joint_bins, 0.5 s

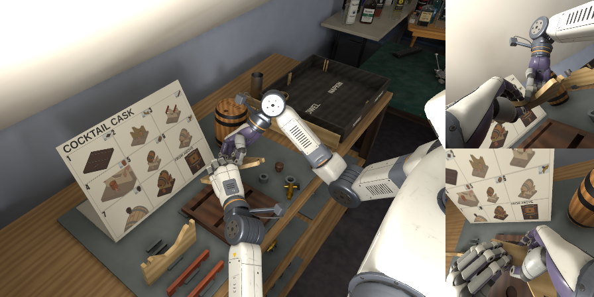R joints 32 13 -5 98 49 -102 54, 563 -125 946, -29 75 -60, 86 -8 -51, 31, tips 17 14 124, 15 75 125, 6 45 62, -10 43 56, -22 41 51. L joints 18 11 -45 109 -16 -26 40, 548 -97 952, 63 -52 -58, -52 28 -81, 6, tips 17 -37 125, 21 -58 123, 4 -57 121, -13 -71 122, -27 -73 109. Torso joints 692. Camera 118 442 1653, 48 -58 -66, -77 -63 0

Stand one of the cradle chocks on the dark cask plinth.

128 128 128 128 128 128 128 131 127 112 129 127 146 129 128 128 132 128 128 131 128 126 132 128 128 128 128 128 128 128 0 128 128 128 128 128 128 128 128 128 128 128 128 128 128 128 128
